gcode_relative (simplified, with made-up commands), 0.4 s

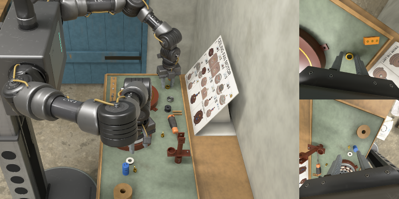R 435 -254 209, 0 0 -100, -86 -50 0, 46. L 592 298 29, 0 0 -100, 96 27 0, 36. Base. Camera 405 -1148 1294, 5 73 -69, 100 -4 4

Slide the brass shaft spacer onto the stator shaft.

T2 G91 G1 X0.3 Y0.2 Z-0.3 A0.0 B0.0 C0.0 S32.6
